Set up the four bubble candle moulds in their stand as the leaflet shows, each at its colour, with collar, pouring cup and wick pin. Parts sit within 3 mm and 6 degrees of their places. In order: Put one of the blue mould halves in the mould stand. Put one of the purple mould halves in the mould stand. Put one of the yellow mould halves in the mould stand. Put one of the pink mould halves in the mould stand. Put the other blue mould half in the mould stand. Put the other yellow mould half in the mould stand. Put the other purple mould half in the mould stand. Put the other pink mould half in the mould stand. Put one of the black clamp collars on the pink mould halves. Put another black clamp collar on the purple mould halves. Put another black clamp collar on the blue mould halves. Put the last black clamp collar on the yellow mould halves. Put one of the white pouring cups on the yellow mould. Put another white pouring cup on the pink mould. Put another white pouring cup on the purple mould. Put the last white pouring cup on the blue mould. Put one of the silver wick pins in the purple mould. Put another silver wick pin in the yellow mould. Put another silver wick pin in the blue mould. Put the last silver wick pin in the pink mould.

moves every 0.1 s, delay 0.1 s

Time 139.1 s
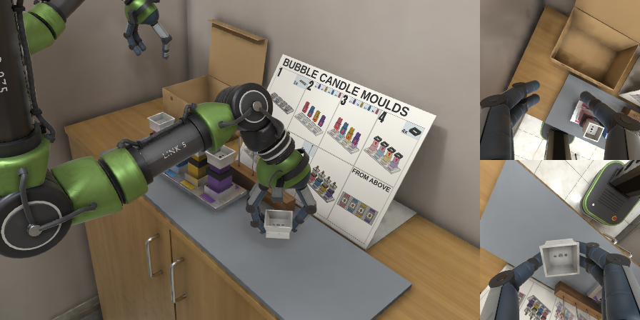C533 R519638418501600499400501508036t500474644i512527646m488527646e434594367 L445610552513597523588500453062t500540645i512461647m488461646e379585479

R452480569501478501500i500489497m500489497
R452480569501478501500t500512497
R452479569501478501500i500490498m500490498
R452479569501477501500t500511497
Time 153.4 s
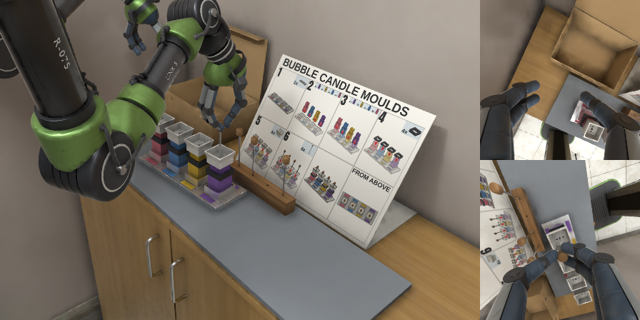C533 R494621472496600497413495450003t500490644i512509645m488511646e448592391 L445610552513597523588500453062t500540645i512461647m488461646e379585479

R500528499
R499519499
R499510499
hold
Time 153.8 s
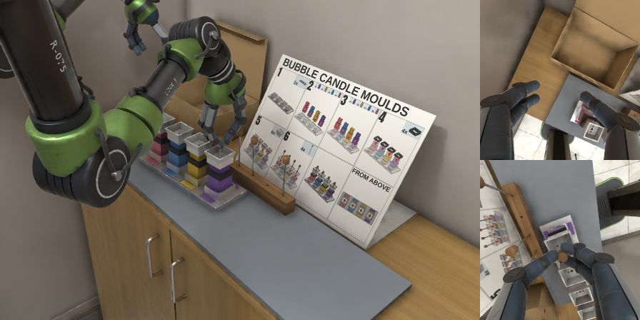C533 R494630472496600497413495450003t500490644i512509645m488511646e447593388 L445610552513597523588500453062t500540645i512461647m488461646e379585479

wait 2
R500499499t500504498i500498499m500495498
Rt500499500i500499500m500499500
Rt500498500i500502500m500502500
R500498499t500497500i500503500m500503500
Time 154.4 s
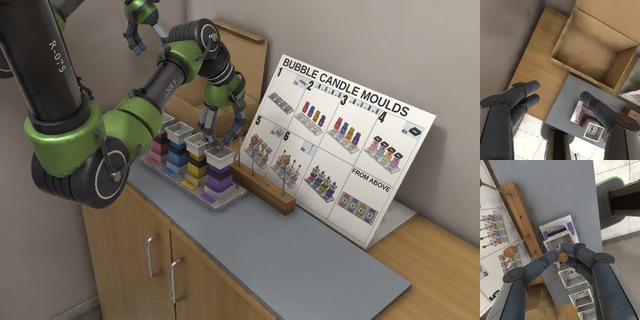C533 R494630472496600497413495450004t500489645i512509645m488511646e447593388 L445610552513597523588500453062t500540645i512461647m488461646e379585479

R500494499t500497500i500505500m500504500
R499489498t500492500i500509500m500508500
R499488497t500492500i500509500
R500489494500502500500t500494501i500507501
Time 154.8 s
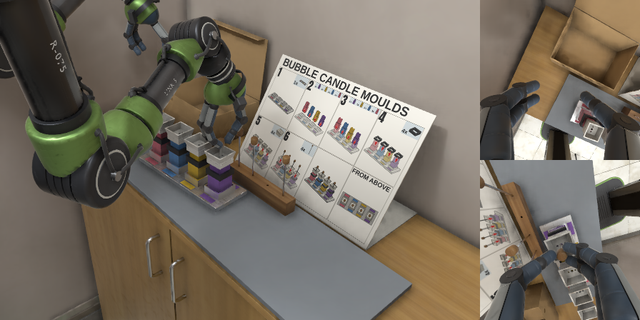C533 R494629472496600497413495450013t500485645i512514645m488516646e447593388 L445610552513597523588500453062t500540645i512461647m488461646e379585479

R502493484500507499500
R507495473501513499500
R522497463501523498500t500499500
R541497461501530498500
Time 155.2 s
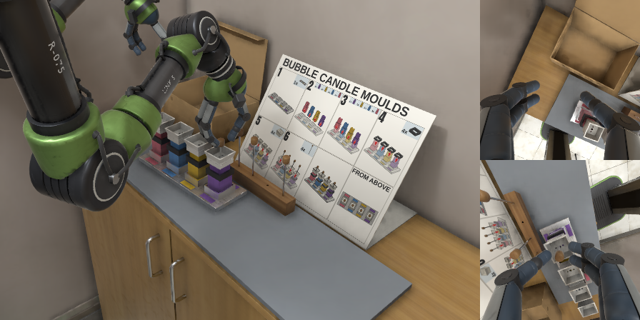C533 R494626468496600498410496456025t500478646i512521646m488521646e446593385 L445610552513597523588500453062t500540645i512461647m488461646e379585479

R560497472501533497500
R570498487500531497500
R569498501500525497500
R560498508500518498500
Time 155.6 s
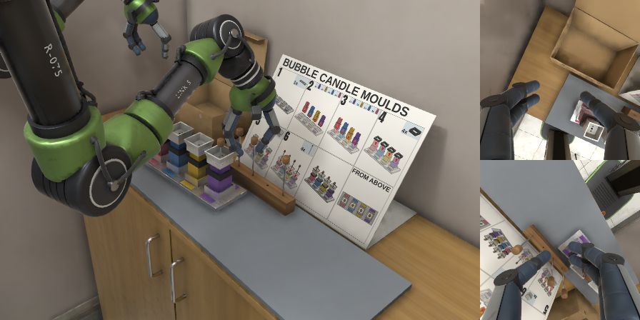C533 R511625458498600500401498490026t500478645i512521646m488521646e449593386 L445610552513597523588500453062t500540645i512461647m488461646e379585479

R541498509500511498500
R524498505500506499500
R510499501500503499500
hold
